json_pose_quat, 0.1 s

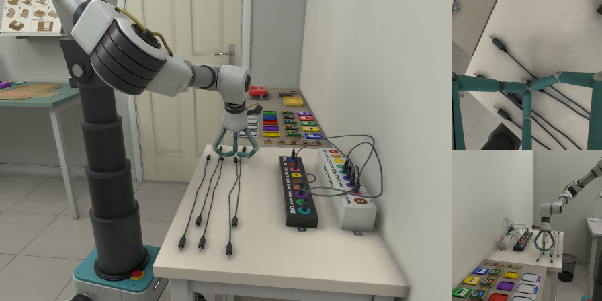R 396 127 4, -7 35 -94, 20 -91 -35, 6, tips 0 -7 165, 12 7 165, -6 4 165. Base. Camera 611 -817 426, -23 90 -38, 97 25 0
{"arm": {"position": [0.396, 0.127, 0.004], "rotation": [0.179, -0.978, -0.104, 0.015], "gripper": 0.006, "thumb": [0.000, -0.007, 0.165], "index": [0.012, 0.007, 0.165], "middle": [-0.006, 0.004, 0.165]}, "base": [0.000, 0.000, 0.000]}

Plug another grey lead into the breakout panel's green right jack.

{"arm": {"position": [0.396, 0.127, 0.020], "thumb": [0.000, -0.007, 0.168], "index": [0.011, 0.006, 0.168], "middle": [-0.006, 0.004, 0.168]}}
